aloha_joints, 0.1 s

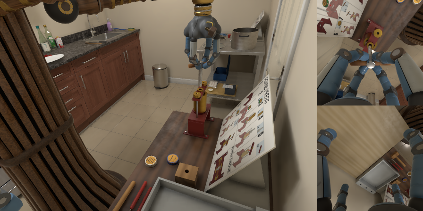R joints -34 99 85 119 79 90 5, 550 -434 368, 0 0 -100, 0 100 0, 195, tips 0 -110 179, 109 0 179, 0 109 179, -109 0 179. L joints 64 93 -88 110 -86 91 -58, 634 354 320, 0 0 -100, -25 -97 0, 19, tips 0 20 176, 19 1 176, -2 -18 176, -19 -1 176. Torso joints 432. Camera 809 -354 590, -41 74 -53, 90 43 -10
[1.112, 1.630, -1.534, 1.924, -1.504, 1.584, -1.014, 0.10, 0.000, 0.020, 0.176, 0.019, 0.001, 0.176, -0.002, -0.018, 0.176, -0.019, -0.001, 0.176, -0.595, 1.736, 1.483, 2.074, 1.386, 1.566, 0.085, 1.00, 0.000, -0.110, 0.179, 0.109, 0.000, 0.179, 0.000, 0.109, 0.179, -0.109, 0.000, 0.179, 0.432]

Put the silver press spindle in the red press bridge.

[1.116, 1.630, -1.532, 1.930, -1.507, 1.579, -1.003, 0.02, -0.001, 0.006, 0.168, 0.000, -0.011, 0.165, 0.009, 0.000, 0.165, -0.001, 0.013, 0.165, -0.594, 1.736, 1.483, 2.073, 1.386, 1.566, 0.085, 1.00, 0.000, -0.110, 0.179, 0.109, 0.000, 0.179, 0.000, 0.109, 0.179, -0.109, 0.000, 0.179, 0.432]
